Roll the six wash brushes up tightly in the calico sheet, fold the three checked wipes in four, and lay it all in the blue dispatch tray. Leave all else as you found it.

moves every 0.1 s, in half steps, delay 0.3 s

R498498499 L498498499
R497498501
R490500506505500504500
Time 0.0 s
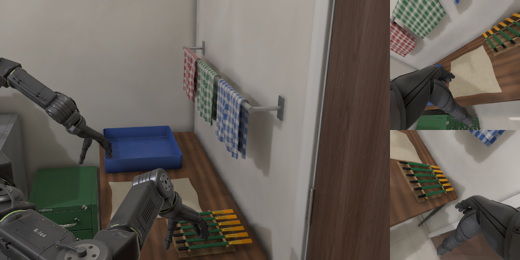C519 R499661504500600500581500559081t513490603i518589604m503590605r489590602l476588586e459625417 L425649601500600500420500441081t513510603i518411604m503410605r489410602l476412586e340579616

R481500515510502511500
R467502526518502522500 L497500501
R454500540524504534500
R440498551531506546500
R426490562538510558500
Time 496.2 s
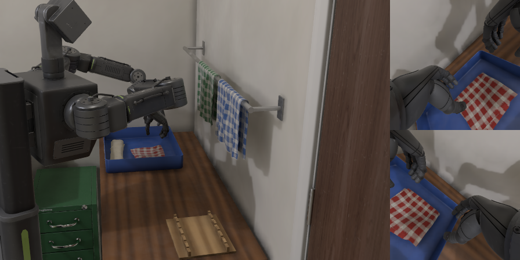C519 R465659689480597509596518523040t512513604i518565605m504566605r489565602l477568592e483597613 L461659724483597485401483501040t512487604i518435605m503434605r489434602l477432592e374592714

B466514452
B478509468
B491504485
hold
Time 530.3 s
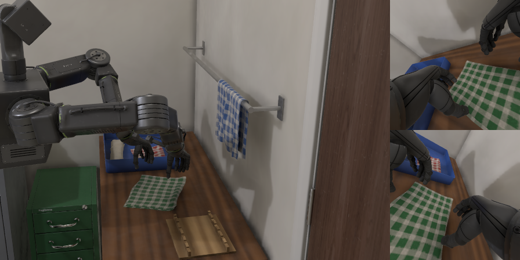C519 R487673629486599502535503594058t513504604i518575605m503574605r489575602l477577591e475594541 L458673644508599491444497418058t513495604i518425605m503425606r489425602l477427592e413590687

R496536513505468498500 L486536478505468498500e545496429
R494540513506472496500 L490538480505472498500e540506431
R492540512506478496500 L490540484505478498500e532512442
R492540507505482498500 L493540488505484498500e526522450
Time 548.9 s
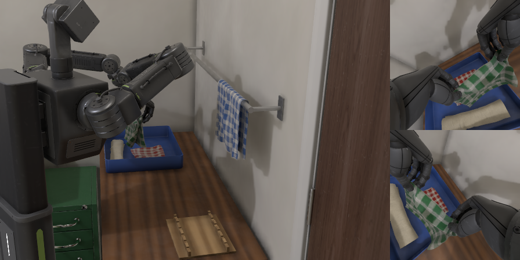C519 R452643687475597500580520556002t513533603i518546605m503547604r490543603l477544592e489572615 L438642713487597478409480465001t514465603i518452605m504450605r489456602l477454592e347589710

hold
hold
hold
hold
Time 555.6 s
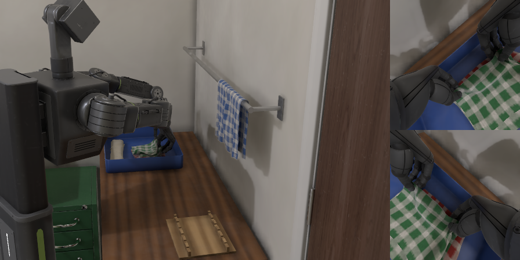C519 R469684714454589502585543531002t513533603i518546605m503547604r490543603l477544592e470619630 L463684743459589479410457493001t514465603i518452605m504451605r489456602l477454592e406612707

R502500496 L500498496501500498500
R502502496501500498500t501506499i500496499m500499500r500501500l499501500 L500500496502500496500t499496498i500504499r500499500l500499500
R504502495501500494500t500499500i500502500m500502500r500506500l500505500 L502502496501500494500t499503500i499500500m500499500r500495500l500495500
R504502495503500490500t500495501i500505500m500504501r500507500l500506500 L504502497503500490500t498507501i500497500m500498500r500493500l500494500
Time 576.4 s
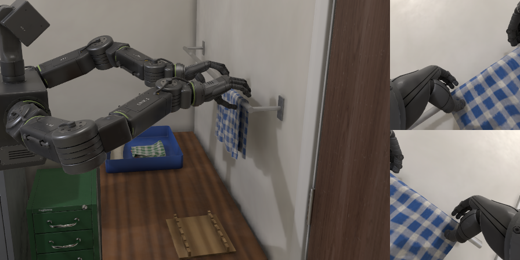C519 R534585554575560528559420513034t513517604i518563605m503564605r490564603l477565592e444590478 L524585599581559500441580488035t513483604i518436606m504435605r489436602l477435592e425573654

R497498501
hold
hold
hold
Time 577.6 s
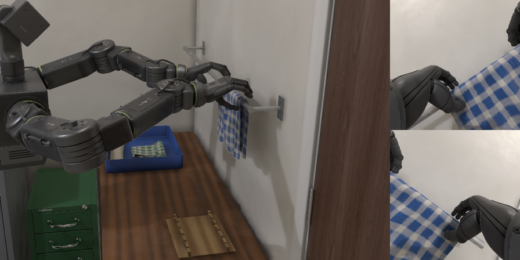C519 R535585555575560528559420513034t513516604i518563605m503563605r490563603l477565592e444590478 L525586599581559500441580488034t513484604i518438605m504437605r489437602l477435592e426576654

Rt500504500i500495500m500495500r500494500l500496500 Lt500496500i500505500m500505500r500505500l500505500
Rt500504500i500495500m500495500r500494499l500495500 Lt500496500i500505500m500505500r500505500l500505500
Rt500504500i500495500m500495500r500494499l500495500 Lt500496500i500505500m500505500r500505500l500505500
Rt500504500i500495500m500495500r500494500l500495500 Lt500496500i500506500m500505500r500505500l500505500
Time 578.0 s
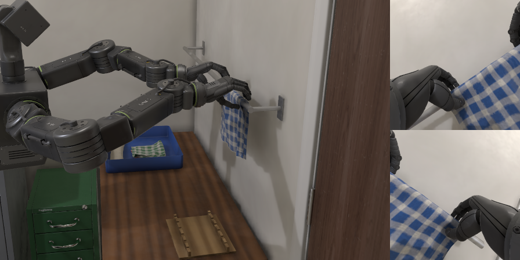C519 R535585555575560528559420513022t513521604i518556605m503556605r490555603l477560592e444590478 L525586599581559500441580488022t513479604i518444605m504444605r489444602l477442592e426576654

Rt500505500i500494500m500495500l500495500 Lt500495500i500507500m500506500r500506500l500505500
Rt500506499i500493499m500494499l500495500 Lt500494500i500508499m500507499r500507499l500505500
Rt500503499i499491499m500493499r500498498l500495500 Lt500497499i500504498m500508498r501508499l500505500
Rt500505499i499495499m500497499r500496498l500493500 Lt500492498i499508498m500505498r501504498l500506500
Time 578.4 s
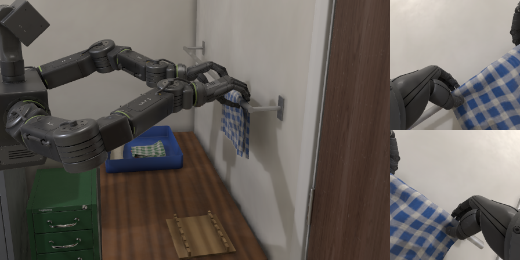C519 R535585555575560528559420513017t513523605i518552606m503552606r489552603l477553592e444590478 L525585599581559500442580488017t513477605i518447606m504447606r489447603l477448592e426576654

Rt501511498i499492498m500496498 Lt501487496i499511497m500506497r501505498
Rt501515496i499490496m500495497r501497499 Ll500501499
Rt501513497i500491497 Lr501504498l500503499
Ll500502499
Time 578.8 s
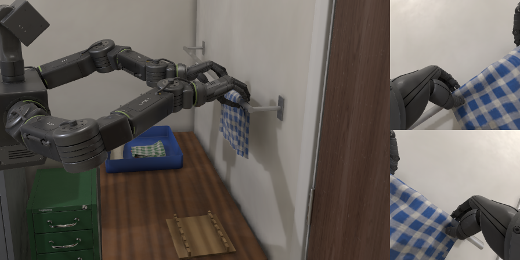C519 R535585555575560528559420513016t513523605i518551607m503551607r489551603l477547592e444590479 L525585599581559500442580488016t513477605i518448607m503449607r489449603l477453592e426576654

Rm501495498 Ll500501500
Lr500503499l500502500
hold
hold
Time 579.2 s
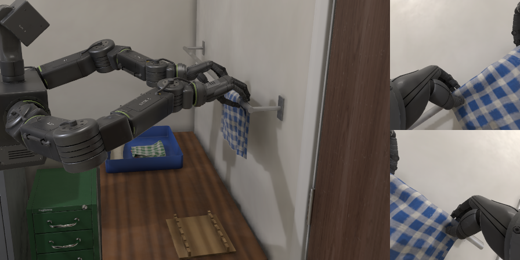C519 R535585555575560528559420513015t513523605i518551607m503551606r489551603l477546593e444590479 L525585599581559500442580488016t513477605i518449607m503449607r490448603l477453592e426576654

Ll500503499
hold
hold
hold
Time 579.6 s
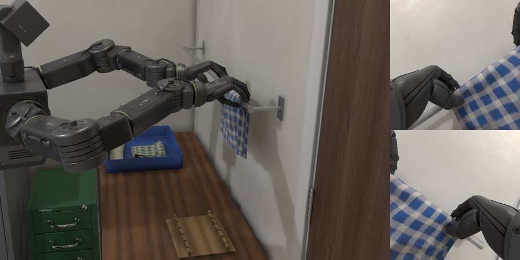C519 R535585555575560528559420513015t513523605i519551607m503551606r490551603l477546593e444590479 L525585599581559500442580488016t513477605i518449607m503448607r489448603l477453593e426576654

hold
L496502500e506516501
R495500502 Le507522503
L494502499
R493498501 L492500498e505522503
R491498500 L489500499e505520503
R489496499 L489498499e505522503
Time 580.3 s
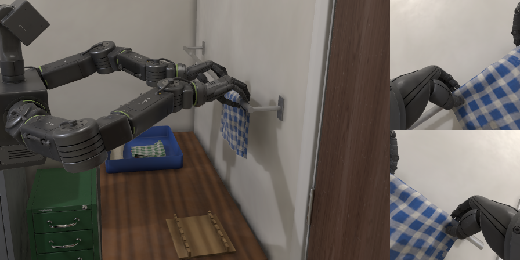C519 R535585555575560528559420513015t513523605i519551607m503551606r490551603l477546593e444589479 L525585599581559500441580488016t513477605i518449607m503449607r489448603l476454592e426577654

R488496501 L487498498e505520503
R487494500 L486498498e504514502
R485494499 L486496498e502508501
R485492499 L486496498e503506499
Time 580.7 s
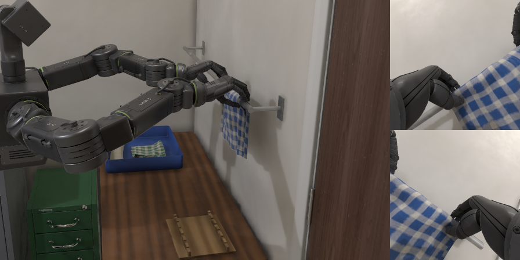C519 R534585555575560528559420513015t513523605i519551607m503551606r490551603l477546593e444590478 L525585599581559500441580488016t513477605i518449607m503448607r489448603l476454592e427580655

R485492499l500498499 L486496498
R487494500 L489498499t500489498
Rt500511497i499492497 L496502500t500492498m500505498
R499502502t500508497i499495498m500496498 L499502502t500493498i500506498m500505498r500501500
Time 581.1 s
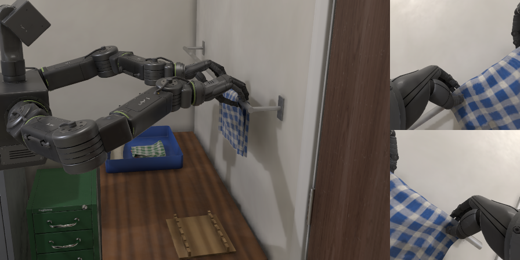C519 R533584554575560528559420513014t513525605i519551607m503551607r490551603l477544592e443590478 L523584599581559500442580488010t513472604i518451606m503449606r489449603l477456592e427581656

R497500501t500508497i499495498r500499500 L497502501t501492497i500507497
R496500500 L496500500r500501500
R494498499t501508497 L494498499t500492497r500502499
R491496500r500498499 L491496500
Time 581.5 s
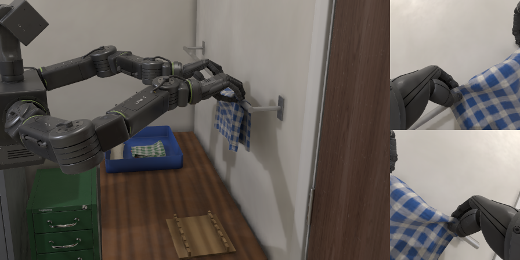C519 R532583554575560528559420513002t513532603i518544605m503549605r490549602l477543591e443590478 L522583599581559500442580488003t513468603i518454605m503451606r490451602l477456592e427581656

R489494499 L489494499
R487492500 L487494500
R485490499m500496499 L485492499t500494498i499506498
R485490499 L485492499t500498500i499504499m501502500r500499501
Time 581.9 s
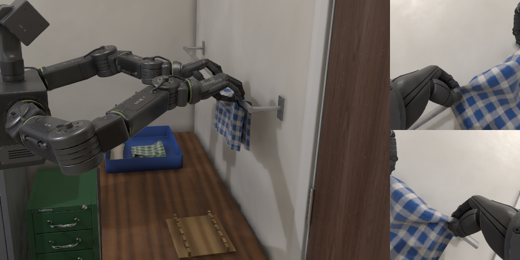C519 R531583554575560528559420513002t513532603i517545605m503549605r490547602l477543591e443590477 L522583598581559500441580488001t514467603i518454605m503452605r489453601l477456592e427581657

R487490500 L486490498t500499500i499503499m500501500
R487490500 L487490498
R487492498 L487492498i500504499r500501500
R489494499 L489494499t500497499
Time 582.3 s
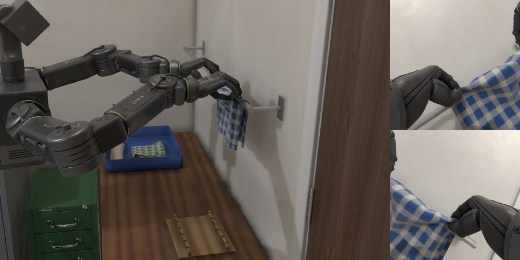C519 R529582554575560528559420513000t513533603i517545605m503546604r490546601l477543591e442591477 L520582598581559500441580488001t513468603i518455605m503454605r489453602l477456592e426580657

L491496500
R495496502
Ri500494498
hold
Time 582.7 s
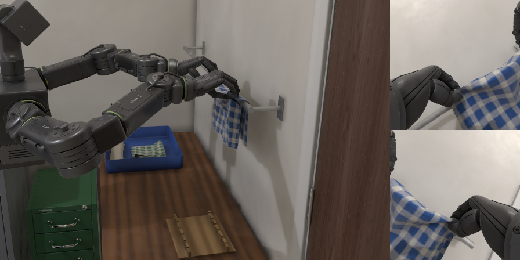C519 R528581553575560528559420513000t513533603i517545605m503546604r490546601l477543591e441591476 L519581598581559500441580488001t513468604i518455605m503454605r489453602l477456592e426579658

R496498500t501508498
Rm500498500
hold
Rt501509497m500497499
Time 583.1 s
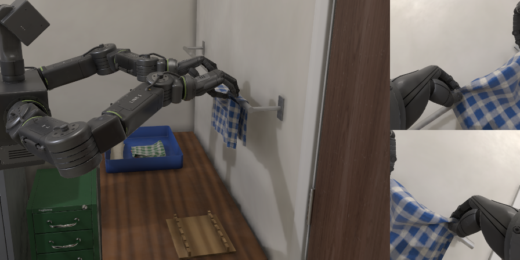C519 R528581553575560528559420513000t513533603i518544605m503546604r490546601l477543591e441591476 L518581598581559500441580488001t513468604i518455605m503454605r489453602l477456592e426579658

Ri499493498
hold
hold
hold
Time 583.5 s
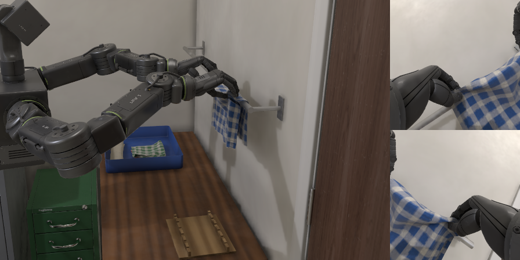C519 R528581553575560528559420513000t513533603i518545605m503545605r490546601l477543591e441591476 L518581598581559500441580488001t513468604i518455605m503454605r489453602l477456592e426579658

Rt501510497i500493497
hold
Rm501497499
Ri499492497
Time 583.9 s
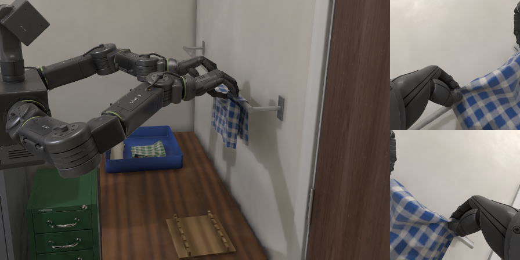C519 R528581553575560528559420513000t513533604i518544606m503544605r490546601l477543591e441591476 L518581598581559500441580488001t513468604i518455605m503454605r489453602l477456592e426579658

hold
Rm500497499
hold
hold
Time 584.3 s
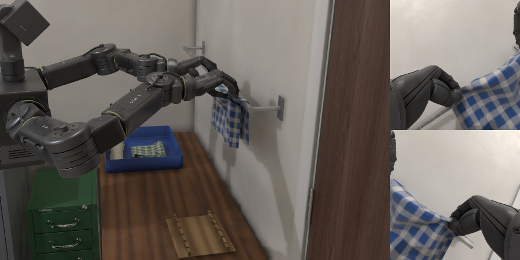C519 R528581553575560528559420513000t513533604i518545606m504545605r490546601l477543591e441591476 L518581598581559500441580488001t513468604i518455605m503454605r489453602l477456592e426579658

hold
R493496501499500502500 L493496501499500502500
R491494500500500504500 L489494499499500506500
R484488497499500511500 L483488498497500512500
R476484495497502516500 L477484498497500516500
R469478494496502522500 L469480496496500522500e490470497
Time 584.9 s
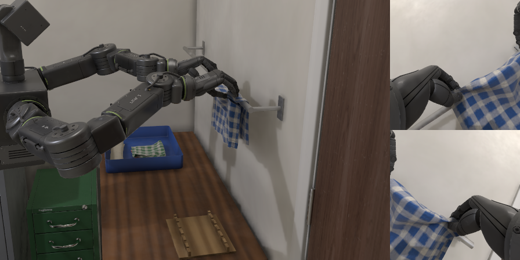C519 R528581553575560528559420513000t513533604i518545606m504544605r490546601l477543591e441591476 L518581598581559500441580487001t513468604i518455605m503454605r489453602l477456592e426579658

R463478493494500526500 L464476496494500526500e488466497
R462476495495500529500 L461476494493500528500
R462478495493500528500 L462478495493502528500
R465482494493500528500 L465482494493500528500e490472493
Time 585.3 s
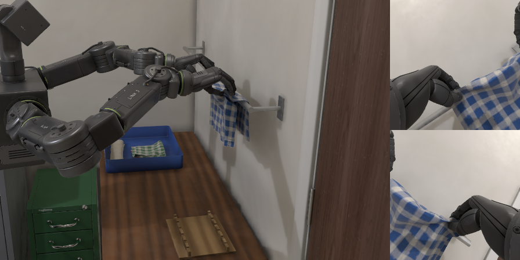C519 R525579552570566527565425513000t513533604i518545606m504544605r490546601l477543591e441590476 L515579597575566499435575486001t513468604i518456605m503454605r489453602l477456592e425577658

R467486495494500526500 L469484496494500526500e488468492
R469488496495500524500 L470488497495500524500e487466489
R471490495496500522500 L471490495496500522500e486468491
R471492495494500522500 L471494495496500522500e486472491
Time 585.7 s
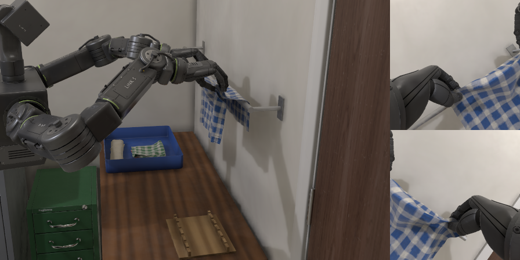C519 R519576551559577525576437515000t513533604i518545606m504544605r490546601l477543591e440587476 L509576596564577496424563484001t513468604i518456605m503454605r489453602l477456592e423571658

R473492496494500522500 L471494495496500522500e487472489
R473494496494500522500 L472494498496500522500e489474490
R472494498496500522500 L472494498496500522500e489476490
R471496501497500521500 L471496500497500521500e487478494
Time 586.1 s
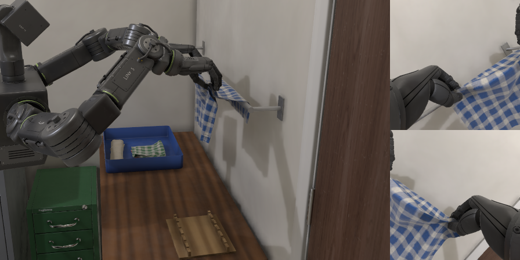C519 R514575550548585523584448517000t513533604i518545606m504544605r490546601l477543591e441584477 L505575595553584493416552482001t513469604i518456605m503454605r489453602l477456592e421566657

R470500503497500521500e499478506 L470500503495502520500e487480498
R465506508497502521500 L468506511497502521500e483480507
R462512515494502522500 L464512518496504522500e480478515
R456520523494504522500 L464520525496504522500e476478522
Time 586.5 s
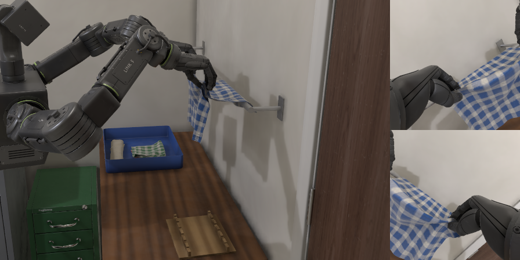C519 R510575549537591520590460518000t513533604i518545606m504544605r490546601l477543591e441582478 L501575594542590491410540481001t513469604i518456605m503454605r489453602l477456592e418562655

R454524527495504520500 L462524528497504521500t500495499m501501500r500501500e474478527
R452528530497504521500e497472510 L460528532497504521500t500494498i499504498e474482532
R452528530497504521500e491466509 L459528534497504521500t500493498i499505498m500502499e477490533
R452530530497504521500e489460510 L459528534497504521500t501491497i499506498m500503499r500501500e477492533
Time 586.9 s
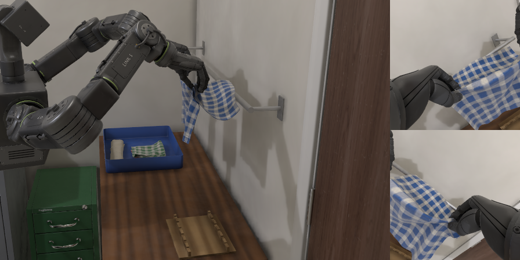C519 R504577551526595518594471518000t513533604i518545606m504544605r490546601l477543591e441578479 L495577596531594489406529482001t513469604i518456605m503454605r489453602l477456592e415558658

R452530530497506521500e489460513 L459530534497504521500t501490497e478492532
R454530531497506521500e493462514 L461532535497506521500r500501499e479498534
R454532536498506519500e496464518 L462534537498506519500t501489496i500507497r500501499
R453536542497506516500e501466521 L463536544497506516500i500508497m500503499
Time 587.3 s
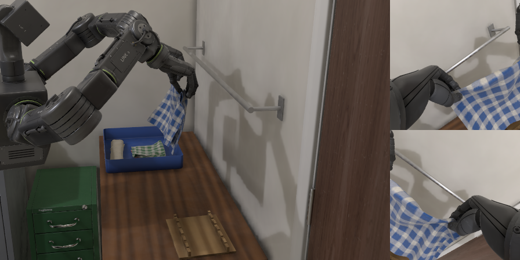C519 R496582556515598515597482516000t513533604i518545606m504544605r490546601l477543591e440573481 L489582601520597486403518483000t513468604i517456605m503455605r489454602l477456592e411556663

R452540548498506513500e506468525 L464540552500508513500t501491497i500507498
R452544554499508511500e510466529 L466544557499508511500t500495499i499505499m500501500r500499501
R452546559500508509500 L467546560502508510500t500496499i499504499
R451548561500508509500 L466548561500508509500t500495499m500501500
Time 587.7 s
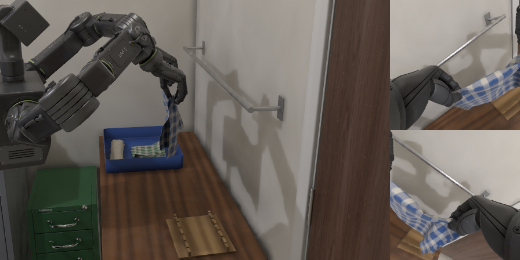C519 R489588561505599513599493513000t513533604i518545606m504544605r490546601l477543591e439567483 L483588607509598484401507486000t513468604i518456605m504455605r489456601l477456592e407556670

R453548562501508507500 L466548561500510509500t500494498i500504498
R453548562501508507500 L466548561501510507500m500502499r500501500
R453548562501508507500 L466548561501510507500
R451548561501508507500e518458564 L467548564503508508500
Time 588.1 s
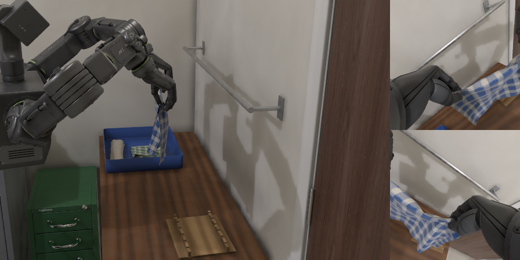C519 R481595570501599513600498508000t513533604i518545606m504544605r490546601l477543591e441562489 L477595616503599484400502491001t513469605i518456606m503456605r489455602l477456592e403560679

R453548562503508508500e517458570 L467548564503508508500i499505499
R451548561501508507500e516460577 L468548562503508508500r500501500
R453548562501510507500e519466580 L466550561501510507500
R453550562500510509500e521470586 L466550561500510509500
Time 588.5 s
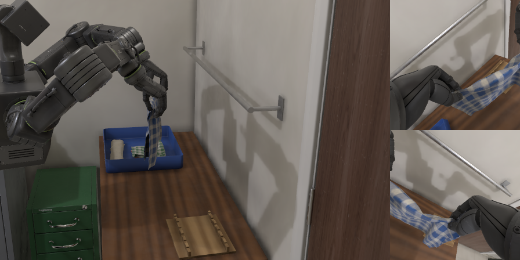C519 R474603580497599513600502504000t513533604i518545606m504544605r490546601l477543591e444555498 L472603626498599484400498496000t513469604i518456606m503456605r489455602l477456592e398566689

R453548562502508510500e519474589 L468548562501510507500
R453548560503508508500 L469548560501508507500r500501500
R452548559501508507500 L469548560501508507500
R453548557501508507500 L467550560503508508500
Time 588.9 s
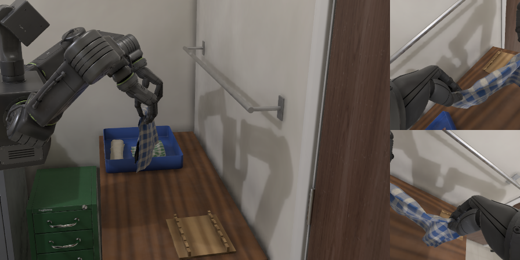C519 R466612590494599514600506498000t513533604i518545606m504544605r490546601l477543591e447549511 L467612637493599485400493501000t513469604i518457606m503456605r489456602l477456592e392572696

R452550559501508507500 L467548560503510508500
R453550560501508507500 L467550560503510508500r500501500
R453550560501508507500 L470548559501508507500
R456548554501508507500e504506593 L469550556501508507500
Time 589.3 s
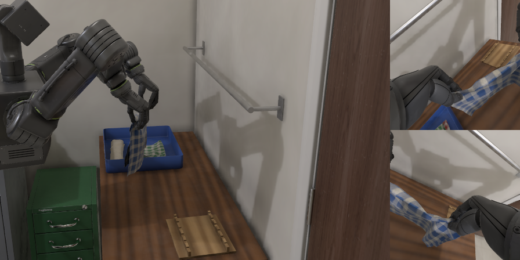C519 R459620600490598514599511493000t513533604i518545606m504544605r490546601l477543591e449545526 L462620647489598486401489506000t513469604i518457606m503456605r489457602l477456592e385578702

R455550547503508508500e501510585 L469548550501508507500
R458550536503506508500 L468550538501506507500r500501500
R461550526503504508500 L468550525501504507500
R466552515501502507500 L469552514503502508500
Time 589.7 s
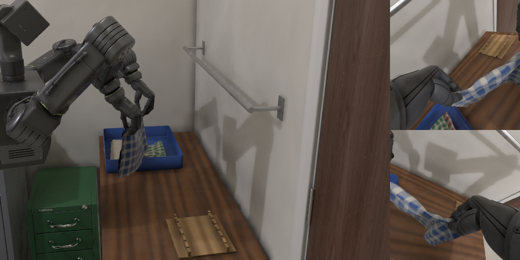C519 R451628610487598515598515489000t513533604i518545606m504544605r490546601l477543591e451546542 L457628657484598488402485511000t513469604i518457606m503456605r489458602l477456592e378584707

R470552508501500507500 L471552506503500508500
R471554501502500505500 L470554503r500501500
R471554500502500505500 L471552501502500505500
R471550500502500505500e517534535 L472548502502500505500
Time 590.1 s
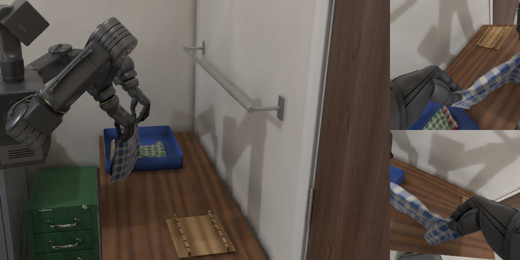C519 R445637616483597516597519486000t513533604i518545606m504544605r490546601l477543591e451548553 L452637662480597488403481514000t513469604i518457606m503456605r489459602l477456592e373589709

R475544501e525542527 L475544501
R480532499500500504500e524538518 L480532499500500504500r500501500
R487522498 L487522498
L492510498
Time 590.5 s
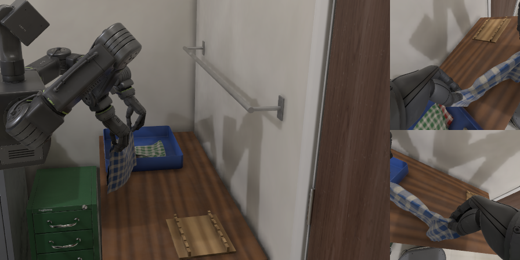C519 R440646617480597517597522486000t513533604i518545606m504544605r490546601l477543591e453552560 L447645663476597489403478513000t513469604i518457606m503456605r489459602l477456592e370592710

Lr500501499
L497500496
hold
R499500497
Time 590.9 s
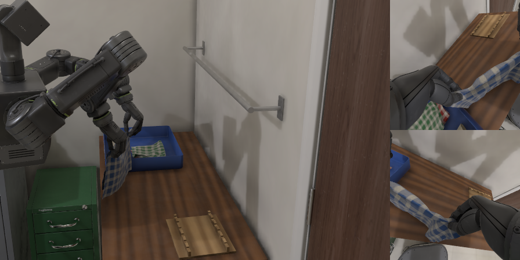C519 R438650617478596517596524486000t513533604i518545606m504544605r490546601l477543591e456557563 L444650664474596489404476513000t513469604i518457606m503456605r489460602l477456592e369594710

hold
hold
hold
R500500496 L500498496
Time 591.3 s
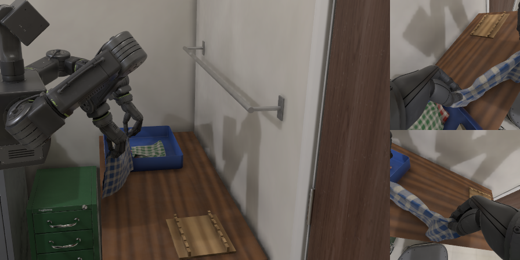C519 R438650617478596517596524486000t513533604i518545606m504544605r490546601l477543591e456557563 L444650664474596489404476514000t513469604i518457606m503456605r489461601l477456592e369594711

R501500494 L501498494
hold
hold
hold
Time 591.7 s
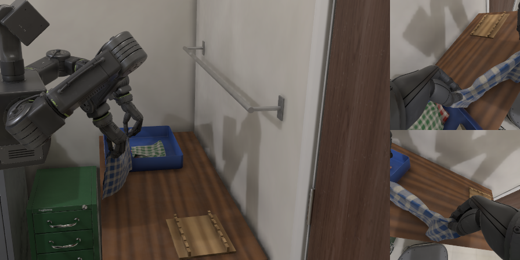C519 R438650617478596517596524486000t513533604i518545606m504544605r490546601l477543591e456557563 L444650664474596489404476514000t513469604i518457606m503456605r489461601l477456592e369594710

hold
hold
hold
hold
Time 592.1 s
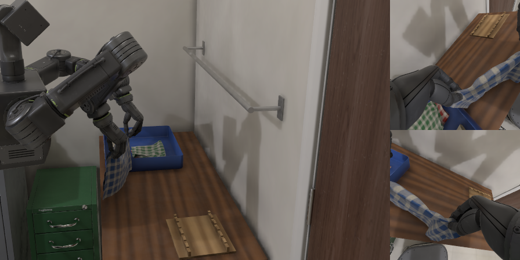C519 R438651617478596517596524486000t513533604i518545606m504544605r490546601l477543591e456557562 L445650663474596489404476514000t513469604i518457606m503456605r489461601l477456592e370594710

hold
R499502497 L500502496
R504504497502500501500 L502504496
R509510495 L509510495501500503500
R513514495501500503500 L513516495
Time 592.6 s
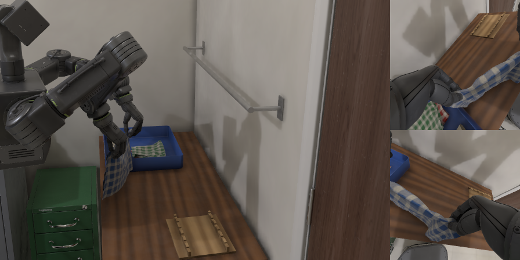C519 R438651617478596517596524486000t513533604i518545606m504544605r490546601l477543591e456557562 L445650663474596489404476514000t513469604i518457606m503456605r489461601l477456592e370594710

R518520495501500503500 L519522493501500503500
R520524494500500504500e527534486 L520524494501500503500
R525526494502500505500e535546479 L523526493501500503500e536500491
R528528493e536548475 L528528493502500505500
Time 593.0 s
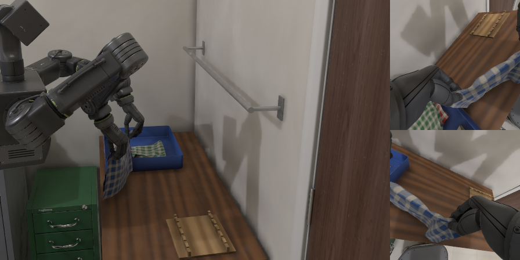C519 R439652617478596517596525486000t513533604i518545606m504544605r490546601l477543591e457558562 L446652663473596490404475514000t513469604i518457606m503456605r489461601l477456592e371594710

R533532491502500505500e539554470 L532532493502500505500
R537534491502500505500e539558465 L537534493502500505500
R542538491501500507500e535556464 L539536492501500507500
R544538492501500507500 L542538491501500507500
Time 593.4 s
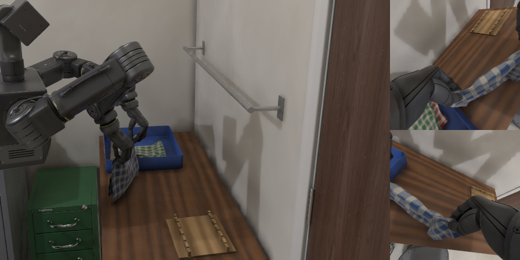C519 R443656616475595518595527486000t513533604i518545606m504544605r490546601l477543591e462564559 L449656662471595490405473513000t513469604i518457606m503456605r489461601l477456592e376595709

R545540490503500508500 L545538490501500507500
R545540490503500508500 L545540490503500508500
R545540490503500508500 L546538491503500508500t500492498i499505498
R547538489501500507500 L545540490503500508500t500493498
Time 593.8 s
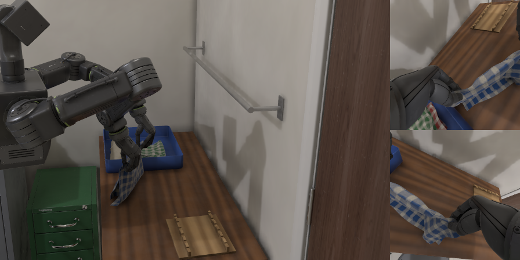C519 R449662615471594518594531487000t513533604i518545606m504544605r490546601l477543591e468573554 L456662662467594490406469513000t513469604i518457606m503456605r489461601l477456592e385597706

R546538491501500507500 L545538490501500507500t501491497
R546538491501500507500 L545538490502500505500t501491497i500506498m500502499
R544538492501500507500 L544536492502500505500t501492498
R542534491503500508500e513550473 L544534492502500505500t501491497
